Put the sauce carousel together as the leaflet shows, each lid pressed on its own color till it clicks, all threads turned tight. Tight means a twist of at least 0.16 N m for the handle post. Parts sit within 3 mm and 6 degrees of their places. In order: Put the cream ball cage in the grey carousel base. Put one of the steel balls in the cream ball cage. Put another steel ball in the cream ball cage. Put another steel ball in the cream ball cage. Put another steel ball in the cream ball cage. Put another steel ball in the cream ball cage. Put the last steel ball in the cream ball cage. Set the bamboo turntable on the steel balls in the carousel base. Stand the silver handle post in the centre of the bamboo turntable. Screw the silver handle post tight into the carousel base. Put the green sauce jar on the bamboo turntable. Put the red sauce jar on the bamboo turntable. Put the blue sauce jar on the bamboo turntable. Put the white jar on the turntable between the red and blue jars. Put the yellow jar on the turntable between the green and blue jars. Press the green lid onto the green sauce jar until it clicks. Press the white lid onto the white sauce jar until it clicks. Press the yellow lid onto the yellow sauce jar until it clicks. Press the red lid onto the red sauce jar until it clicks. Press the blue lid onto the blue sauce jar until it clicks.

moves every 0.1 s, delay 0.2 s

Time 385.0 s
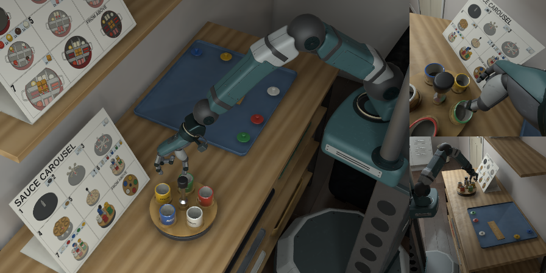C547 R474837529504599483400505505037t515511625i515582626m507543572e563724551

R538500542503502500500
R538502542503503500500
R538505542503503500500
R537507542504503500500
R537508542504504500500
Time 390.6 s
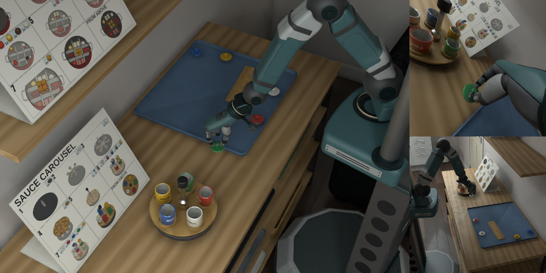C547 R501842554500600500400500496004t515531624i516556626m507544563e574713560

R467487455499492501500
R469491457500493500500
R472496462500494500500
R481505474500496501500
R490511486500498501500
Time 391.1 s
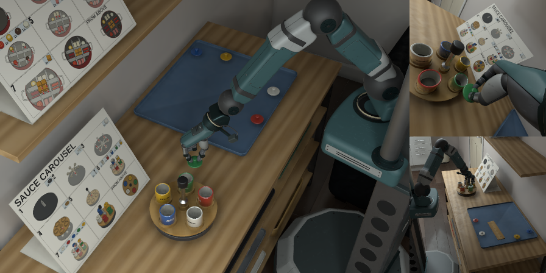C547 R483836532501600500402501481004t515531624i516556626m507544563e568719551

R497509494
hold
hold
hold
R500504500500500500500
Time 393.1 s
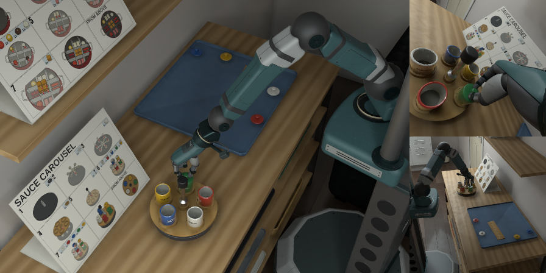C547 R479844526500600500402500478006t515530624i516557625m507545563e563725548

R506489509500501500500t500486500i499518500m500500502
R514489521500504500500t500491500i499515500m499499507
R521492533500506500500t500496500i500510500m499500506
R526496541500507500500i500502500m500500506
R529498545500508500500m500500505
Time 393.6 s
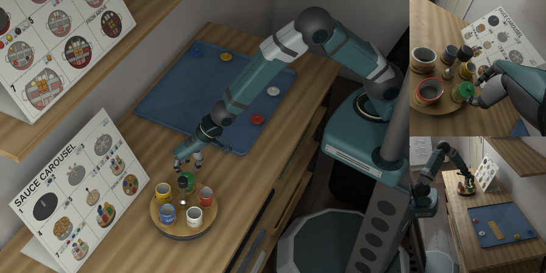C547 R484840532500600500402500482024t515519624i515573625m506543568e568719552

R530500546500509500500
R530501547500509499500
R529502547500510499500m500500501
R529502547500510499500
R529502547501511500500
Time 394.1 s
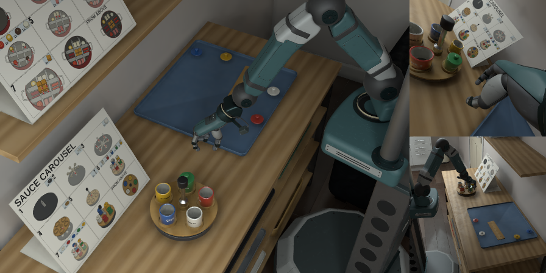C547 R499840555499600500400499498024t515520624i515574626m506543573e575712562

R530503548501511500500
R530503548500512499500
R530503548500512499500
R529504548501513500500
R530505548501513500500
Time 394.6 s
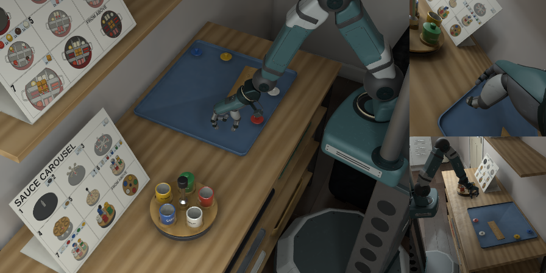C547 R515841579500600499402500519023t515520624i515574626m506543574e581709572

R530505548500514500500
R530505548500514499500
R531505548500514499500
R531506549501515500500
R530506549501515500500
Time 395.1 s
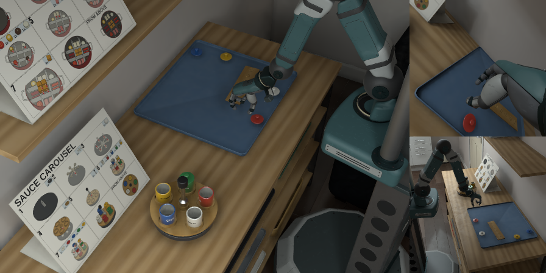C547 R530843603500600500410500543023t515520624i515574626m506543574e586708583

R531507548500515499500
R531507548500515499500
R531508549501515500500
R531509548501514500500
R531510547501514500500
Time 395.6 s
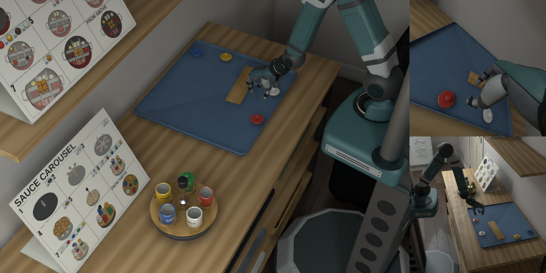C547 R546847627500600499425500566023t515520624i515574626m506543574e590711596

R529511544500513500500
R525513538500511500500
R517515526501507499500
R509515514
R504510506
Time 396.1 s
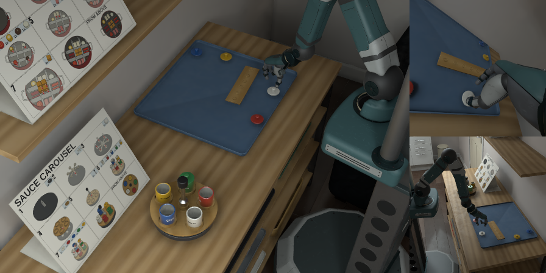C547 R559853648499600499442500581023t515520624i515574626m506543574e594716608

hold
hold
hold
R501507500t500505500i500494500
R501515499
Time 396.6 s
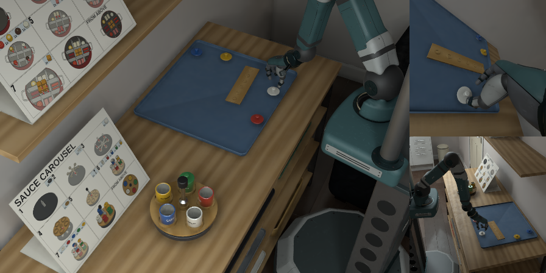C547 R561856651500600500443500582023t515520624i515574626m506543574e593719611

R500518500t500505500i500494500
R499516500t500504500i500494500
R500512500t500504500i500494500
R500507500t500504500i501494500
R500503500t500505500i501494500
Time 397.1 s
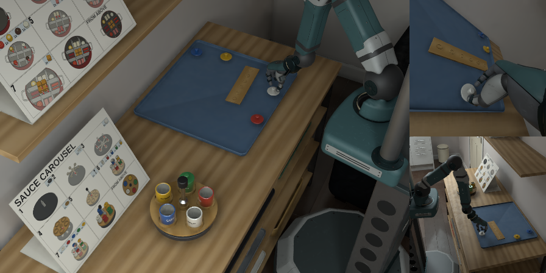C547 R561864651500600500443500582013t515526624i515566626m506543574e590725616

Rt500505500i501494500
Rt500504500i501494500
Rt500501500i500498500
Rt500504499i500495498
Rt501508497i501491496m500500497
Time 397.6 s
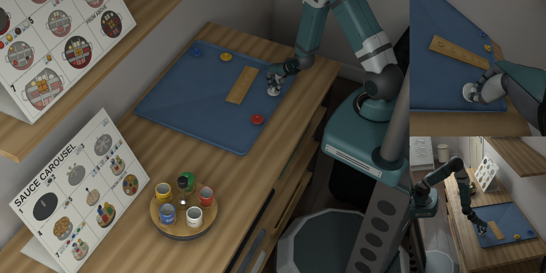C547 R561865651500600501443500582005t515531625i516559626m506543574e589726616

Rt501511497i502489496
Rt501511497m500500497
Rm500500497
Rm500500497
Rm500500497
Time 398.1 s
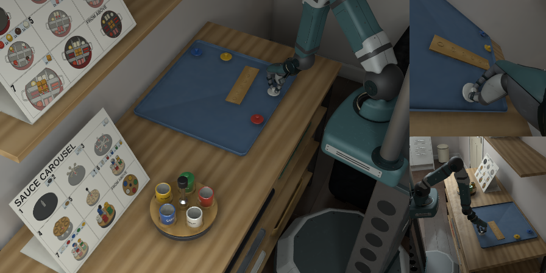C547 R561865651500600500443500582003t516532624i516557625m506543571e589726616

hold
R500499499m500500497
R499493496
R497486491500499500500
R492479479500495500500m500501497
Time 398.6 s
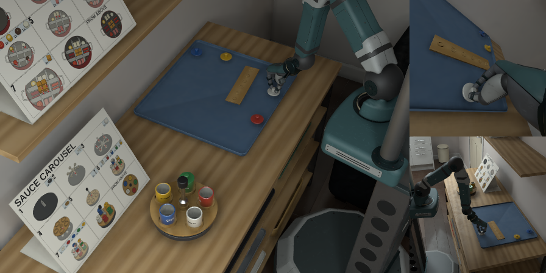C547 R561864650500600500443500582004t516532624i517557625m506544566e589725615

R486476467500491500500
R480475459500489500500
R477476456500488500500
R475477454499486500500
R473478453499486500500
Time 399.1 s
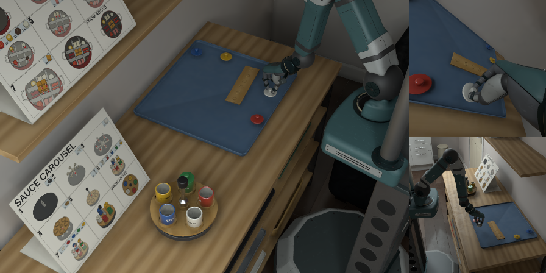C547 R553852633500600501430499572004t516532624i517557625m507545563e590713601

R472479453499485500500
R471479453500485500500
R470480453500485500500
R471481452499485500500
R471481452499485500500
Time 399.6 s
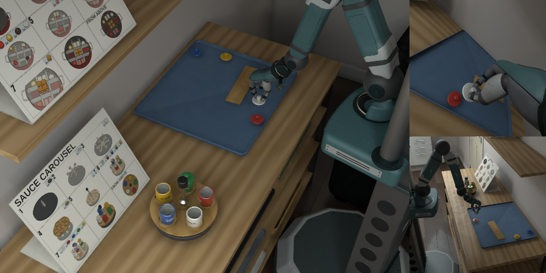C547 R540840610500600501414500550004t516532624i517557625m507545563e592705583

R471481451499485500500
R471482450499485501500
R471483450499485501500
R473484449499485500500
R474484449499486500500
